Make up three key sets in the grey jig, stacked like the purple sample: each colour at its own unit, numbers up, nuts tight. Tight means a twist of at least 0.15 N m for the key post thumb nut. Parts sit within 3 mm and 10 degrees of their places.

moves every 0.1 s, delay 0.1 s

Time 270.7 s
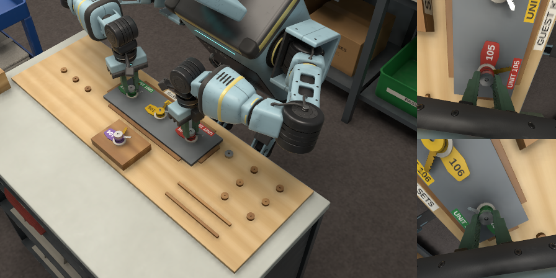C550 R441763523500600500407500462023e397716586 L487763479500600501583499556023e552709436

R500500499500556500500 L499501499499556501500e500505499
R500500499500556500500 L499501500500556500500
R500500499499556500500e502491501 L499500500500555500500
R500500499499556500500 L499500500500555500500
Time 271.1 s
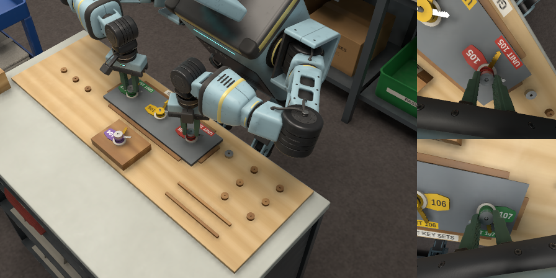C550 R441763523500600500410500543022e397714587 L487763479500600501597500476022e552712436

R500500499500556500500 L500501500500556500500
R500500499500556500500 L500501500500556500500e499507499
R500500499499556500500 L500501499500556500500
R500500499499556500500e501492503 L500501499500555500500e498504499
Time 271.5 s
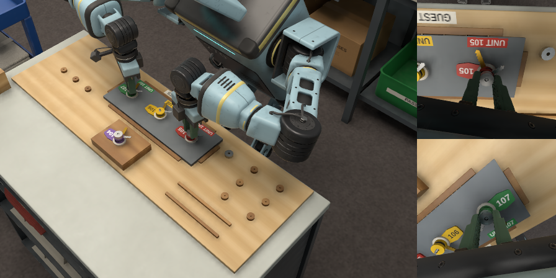C550 R441763524500600500473500596022e398710587 L487763479500600501547501412022e551716435

R500501499499556500500 L500501499499555500500
R500501499500555500500e502490502 L500501499499555500500
R500500499500539500500 L500501499500539500500
R500500499500517500500 L500501499500517500500
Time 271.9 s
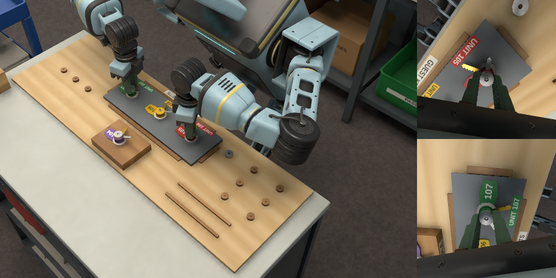C550 R441763524500600500550500586022e398707588 L487763480499600501469501405022e551718435

hold
hold
R500500499499499500510 L500500499499499500510
R500500499499500500508 L500500499499499500508
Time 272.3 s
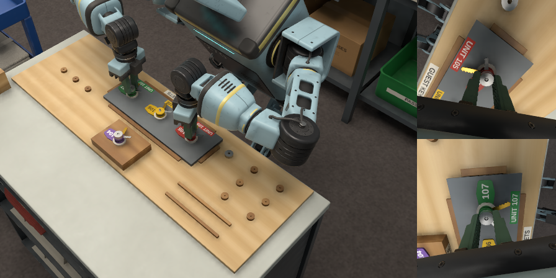C550 R441763523500600500557500582022e399706588 L487763480499600501462501407022e550719435

R500500500500500500500
hold
R500500500500499500500
R500500500500483500500 L500500500500484500500
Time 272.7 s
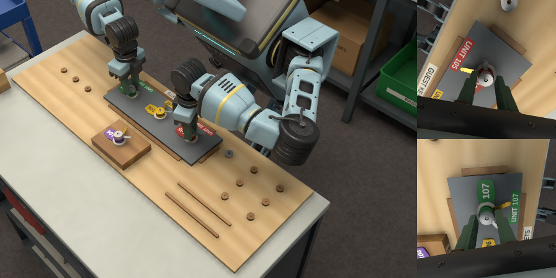C550 R441763523500600499556501583030e399706588 L487763479499600500463500407030e550719435

R500500500500461500500 L500500500500461500500e501493500
R499500500500448500500 L499500500500448500500
R499500500500445500500 L500500500500444501500
R500500500500444500500e499506499 L500500500501444501500e503493500
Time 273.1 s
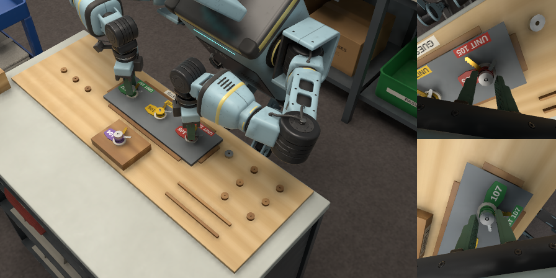C550 R441763523500600499501501600030e398708588 L487763479500600500521500402030e550717435

R500500500500444500500 L500499500501444500500
R501500500500444500500 L500499500500444500500
R500500500500444500500e499506499 L500500501500444500500e501492501
R500500500500444500500 L500500500500445500500
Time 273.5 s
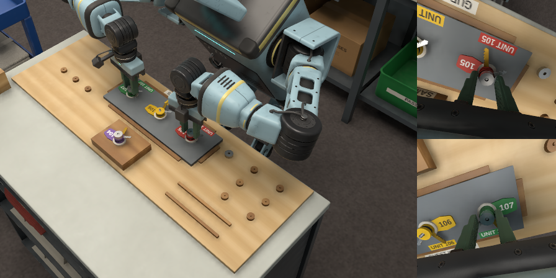C550 R441763523500600500426501567030e397712587 L487763479500600500587500451030e551714436

R500500500500445500500 L500500500500445501500
R500500500500445500500e499506499 L500500500500444501500e501492502
R500500500500444500500 L500500500501444500500
R500500500499444500500 L500499500501444500500
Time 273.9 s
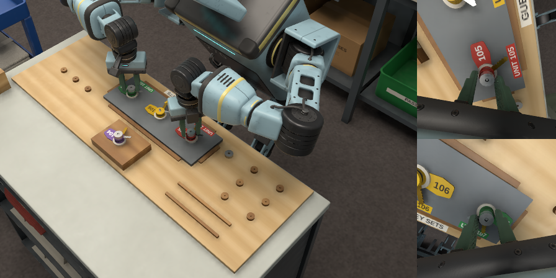C550 R441763523500600500401500490030e397715587 L487763479499600500595500532030e552711436

R500500500500444500500e499505500 L500500500500444500500e501491502
R499500500500444500500 L500500500500444500500
R500499500500444500500 L500500500500445500500
R500500500500445500500e500505499 L500500500500445500500e502490502
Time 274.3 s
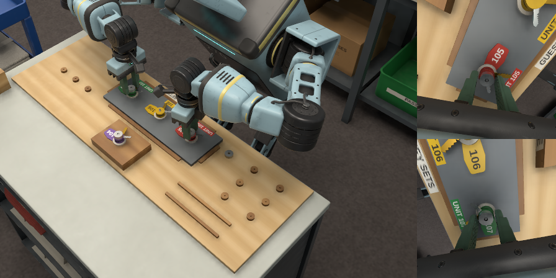C550 R441763523500600499442500419030e397717586 L487763479500600501539499592030e552708437

R500501500500444500500 L500500500500444500500
R500500500500444500500 L500500501500444501500
R500500500500444500500e500505499 L500500501500444500500e501490503
R500500500500444500500 L500500500500444500500
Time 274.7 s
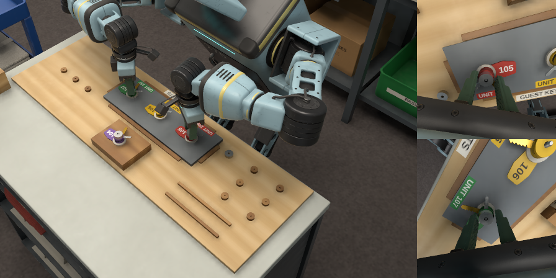C550 R441763523500600500522499402030e396720586 L487763479499600501458499591030e553704438

R500500500500445500500 L500499500500445500500
R500500500500445500500e500504499 L500500500500445500500e501491503
R500500500500444500500 L500500500500444500500
R500500500500444501500 L500500500500444500500e501488504
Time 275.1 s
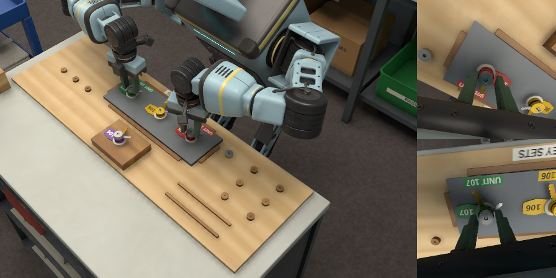C550 R441763523500600499587499451030e396722585 L487763479499600500404499529030e553700439

R500500500500445500500 L500500500500445500500
R500500500500461500500 L500500500500461500500
R500501500500483500500 L500500500500483500500
L500500500
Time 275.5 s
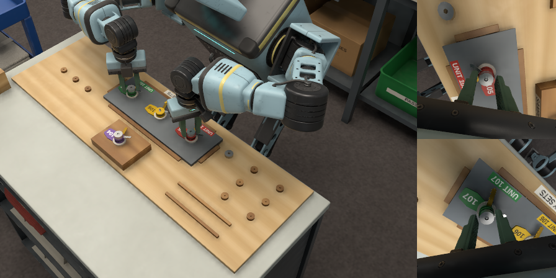C550 R441763523500600499599500515030e396725584 L487763479499600500407499464030e554696441

R500500500
R500500500500501500482 L500500500500501500482
hold
hold
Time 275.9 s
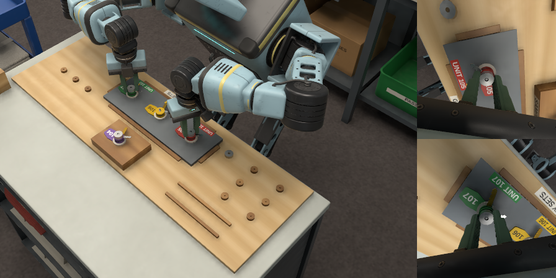C550 R441763523500600499599500515023e396725584 L487763479499600500407500464023e553696441

hold
hold
R500500500500516500500e500495501 L500500500500516500500
R500500500500539500500 L500500500500539500500
R500500500500552500500 L500500500500553500500e500508497
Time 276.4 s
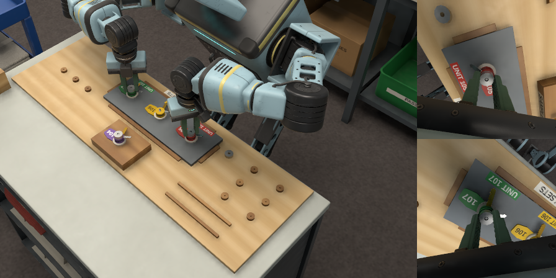C550 R441763523500600499600500498022e396724584 L487763479499600500402499481022e553696440

R500500500500556500500 L500500500500556500500
R500500500500556500500 L500500499500555500500
R500500500500556500500e500493503 L500500499500555500500e499510497
R500500500499556499500 L500500499500556500500
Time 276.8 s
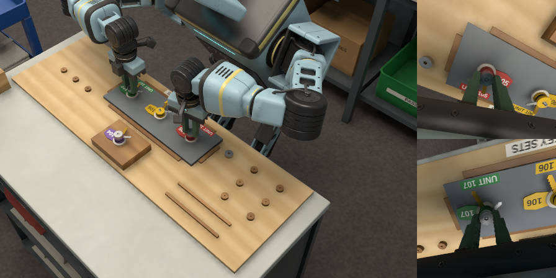C550 R441763523500600500566500424022e396722585 L487763479500600501420499560022e553701439

R500500500499556499500 L499500499499556500500e499508497
R501500499500556500500 L499501499499556500500
R501500499500556500500 L499501499500556501500e500507498
R501500499499556500500 L499501499500556501500
